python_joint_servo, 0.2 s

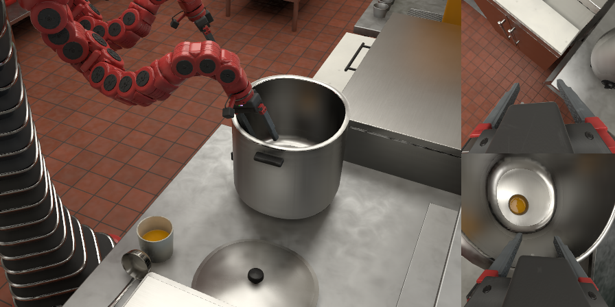R joints 2 15 36 19 59 -35 -58, 615 -490 268, 40 -16 -90, 55 -74 38, 67. L joints 1 13 -30 27 -60 -38 -15, 642 43 262, 41 -10 -90, -2 -99 10, 80. Torso joints 882. Camera 111 -1667 1227, 26 74 -63, 95 -32 1
right.servo_j([0.038, 0.262, 0.627, 0.337, 1.035, -0.607, -1.014])
right.gripper.move(0.067)
left.servo_j([0.013, 0.228, -0.525, 0.478, -1.043, -0.670, -0.263])
left.gripper.move(0.080)
torso.move(0.882)

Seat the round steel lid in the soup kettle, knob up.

right.servo_j([0.243, 0.201, 0.629, 0.392, 1.177, -0.542, -0.780])
right.gripper.move(0.070)
left.servo_j([0.032, 0.237, -0.555, 0.473, -1.095, -0.671, -0.270])
torso.move(0.870)
